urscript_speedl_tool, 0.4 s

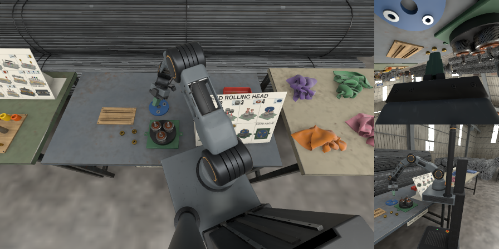R -176 690 490, -36 80 -48, 79 -1 -61, 0. Base. Head -20 63. Camera 800, 0 89 46, 100 0 0

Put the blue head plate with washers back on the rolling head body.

speedl(in_tool([0.129, -0.069, 0.078, 0.18, -0.28, 0.22]), a=5)
rq_move(255)
set_base([0.000, 0.000, 0.000])
set_head([0.00, 0.00])
